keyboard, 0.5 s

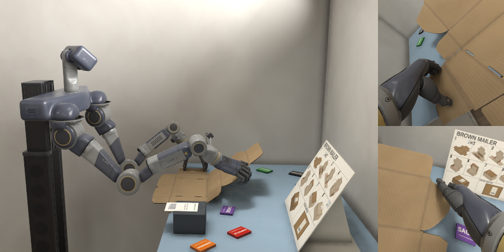R 186 544 1589, 21 89 41, 96 -11 -25, 0, tips 64 96 80, 23 81 105, 5 85 111, -13 79 106, -32 69 91. L 26 620 1984, 1 100 -4, -98 2 18, 85, tips 15 5 124, 21 -97 125, 4 -94 125, -12 -98 122, -28 -98 106. Base. Camera 1486, 0 20 98, 100 1 0

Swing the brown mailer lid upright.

R> a83 r61 w4 e1 L> z2 thumb 0 -1 0 middle 0 -4 -1
